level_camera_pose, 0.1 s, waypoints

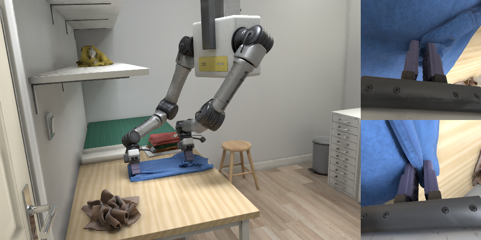R -250 548 1349, 15 82 -55, 20 -57 -80, 12. L 14 543 1484, 10 91 -41, 23 -42 -88, 11. Base. Camera 576, -1 22 98, 100 6 0
R437637587515582445520443420012 L503636621510591459523458412011 B500500500

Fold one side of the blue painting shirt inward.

R437637588514583445520444420028 L503635622510591460522458412028
